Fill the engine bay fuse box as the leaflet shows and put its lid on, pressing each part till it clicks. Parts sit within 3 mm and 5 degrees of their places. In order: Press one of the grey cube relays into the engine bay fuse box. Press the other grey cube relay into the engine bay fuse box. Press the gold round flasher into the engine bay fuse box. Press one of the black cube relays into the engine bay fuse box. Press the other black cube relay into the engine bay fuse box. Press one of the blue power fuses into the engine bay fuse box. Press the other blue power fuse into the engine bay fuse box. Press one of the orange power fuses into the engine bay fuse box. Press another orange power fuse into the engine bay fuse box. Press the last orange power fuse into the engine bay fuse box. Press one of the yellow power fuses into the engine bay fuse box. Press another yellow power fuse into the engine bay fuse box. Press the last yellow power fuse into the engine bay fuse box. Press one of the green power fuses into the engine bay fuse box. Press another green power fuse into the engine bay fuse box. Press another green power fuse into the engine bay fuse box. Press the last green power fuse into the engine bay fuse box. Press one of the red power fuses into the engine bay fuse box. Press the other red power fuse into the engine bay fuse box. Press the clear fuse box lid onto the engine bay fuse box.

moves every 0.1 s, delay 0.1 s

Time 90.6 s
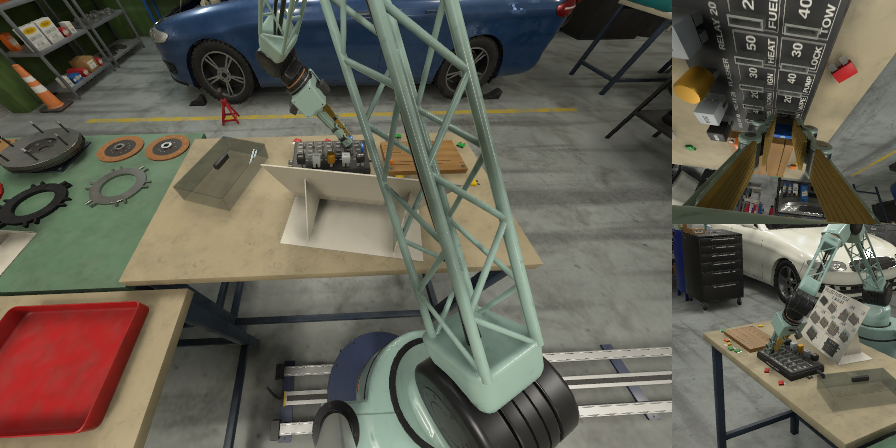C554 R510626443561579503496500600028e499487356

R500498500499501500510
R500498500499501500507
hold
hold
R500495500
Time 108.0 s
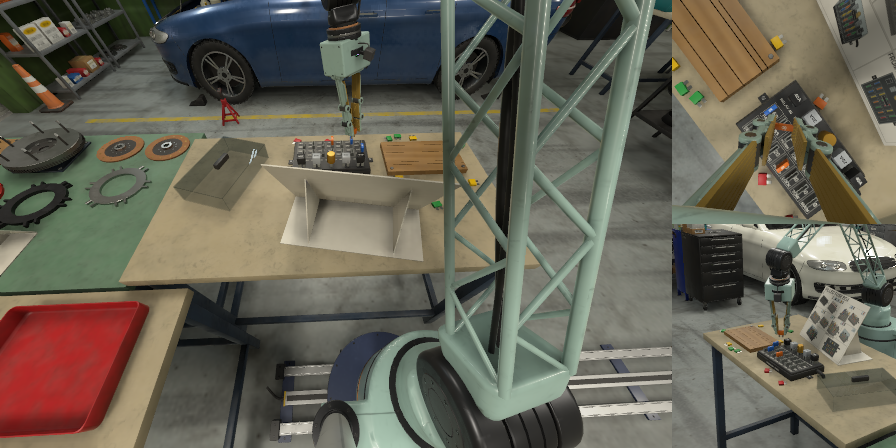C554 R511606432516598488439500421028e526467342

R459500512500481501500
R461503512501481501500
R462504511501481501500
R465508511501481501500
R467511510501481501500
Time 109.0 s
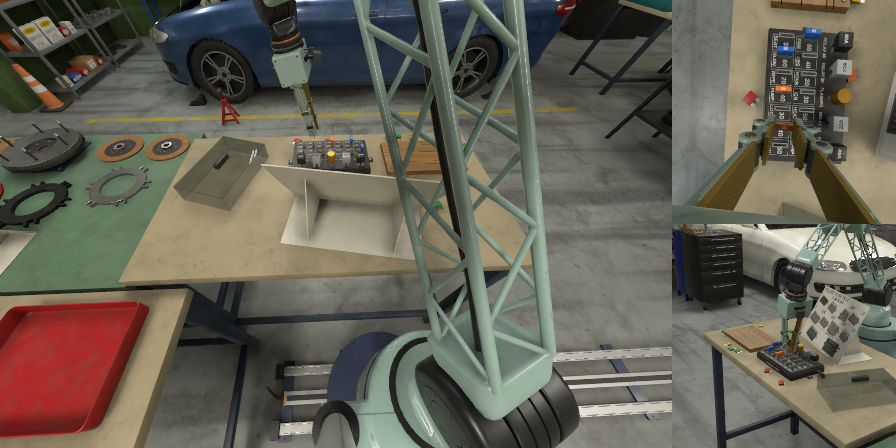C554 R479615442520598500501500400028e506477347

R498515501501497501500
R500510500
hold
hold
hold
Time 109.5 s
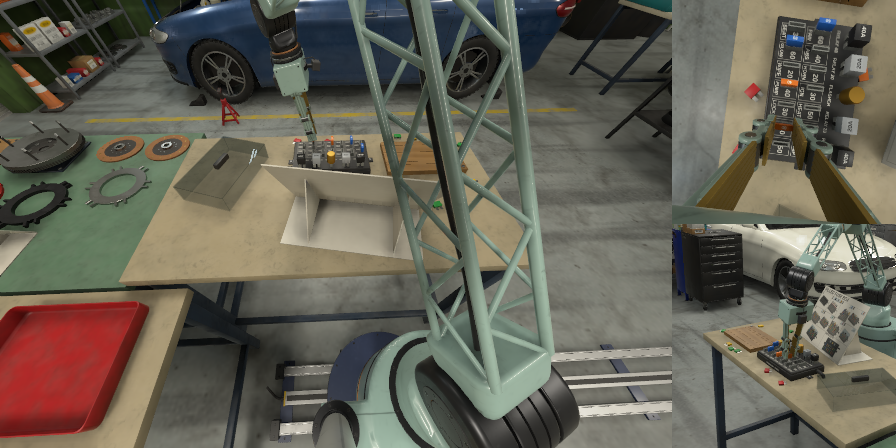C554 R478619442519598501504501400028e505477348

R501503500
R501507500
R501508501
R501507500
R500507500500499501500
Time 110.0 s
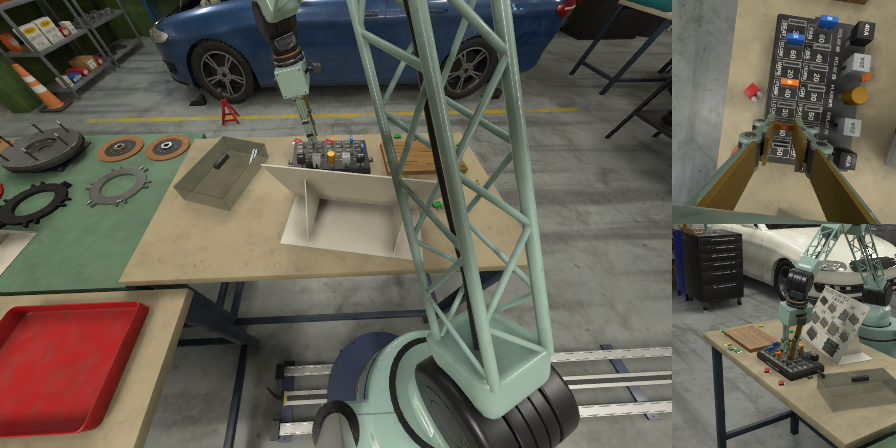C554 R479622442519598501504500400028e505478349

R500510500
R500512500
R500512500
R500511500
R500508500
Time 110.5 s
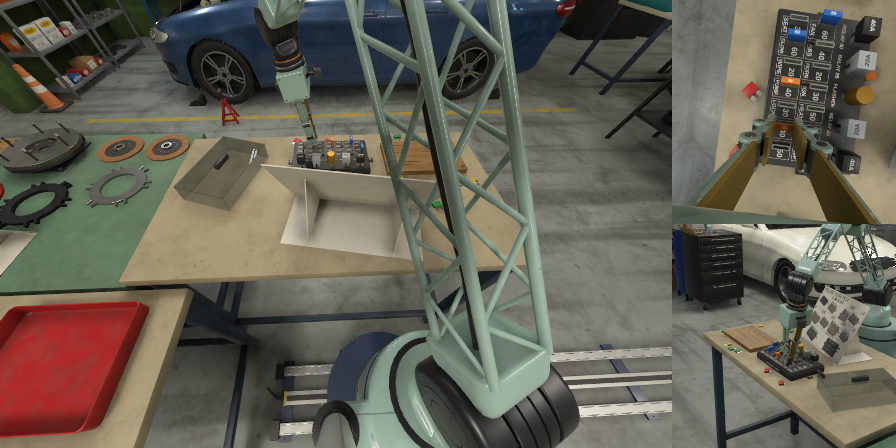C554 R478624442519598501504500400028e505479350

hold
hold
R500503500
R500499500
R500498500
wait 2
R500498500500500500510
R500498500500500500507
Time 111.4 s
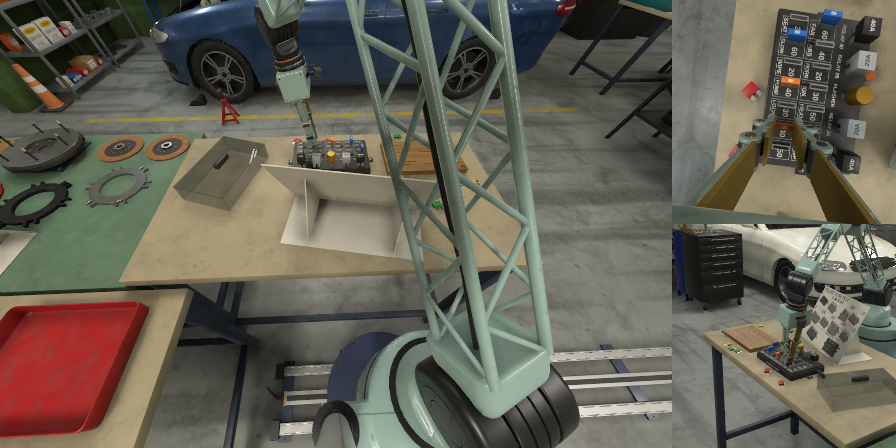C554 R479624442518598501504500400028e505479350

hold
hold
R500494499
R500483499500501500500
R503470496500504500500
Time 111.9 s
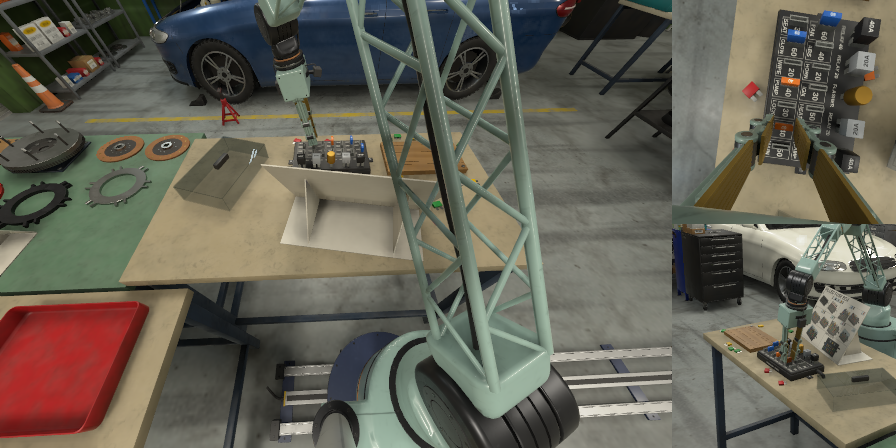C554 R479622442518598501504500400035e506477348

R507463492501510501500
R512463486501514502507
R515467483501517503500
R517474481500518502500
R518480479500518502500
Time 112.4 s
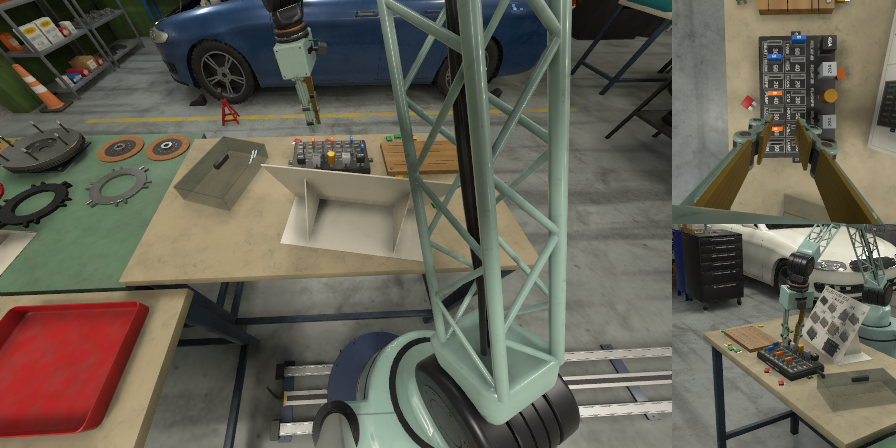C554 R484604436515599501482503402042e514466337

R518487478500518502500
R519492478500518502500
R518497479500517502500
R518501478500517502500
R519505478500518502500
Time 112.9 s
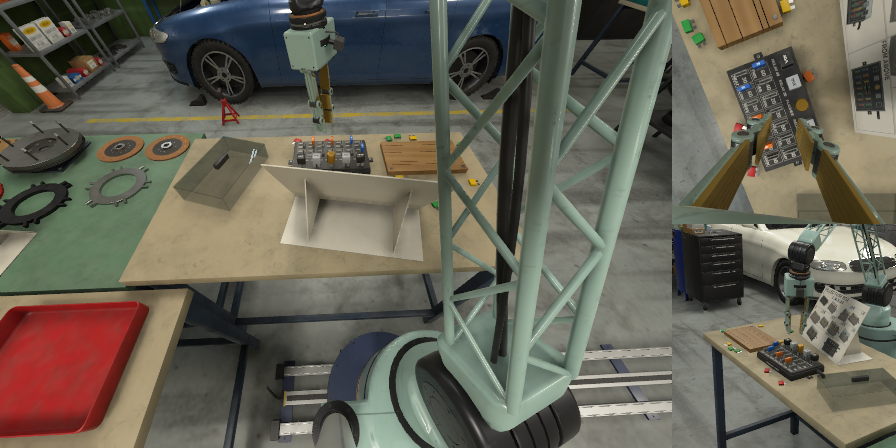C554 R493599424510599499451504413042e522458327

R519509478500518502500
R518513478501518502500
R519517478501518502500
R519521479501517502500
R518525479500517502500
